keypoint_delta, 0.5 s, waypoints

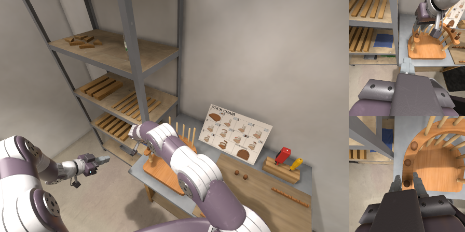R -144 766 574, 15 90 41, 94 0 -34, 34. L -340 700 422, 53 57 63, 75 3 -66, 0. Base. Camera 1774, 0 69 73, 100 0 0

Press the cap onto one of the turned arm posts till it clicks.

R485529476500502497500502497 L500500500503500497496500503 B500500500
